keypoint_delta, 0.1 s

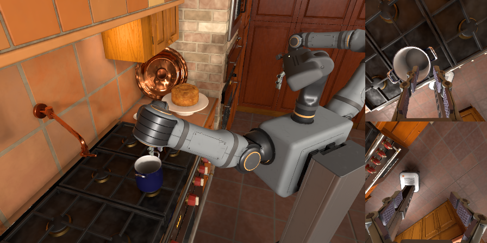R 528 497 1100, 0 100 0, 89 0 45, 106. L -123 677 819, -13 99 12, 75 2 66, 36. Camera 900, 0 54 84, 100 0 0

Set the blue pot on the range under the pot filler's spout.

R500500500500500501500500501 L517513499503499500502500502
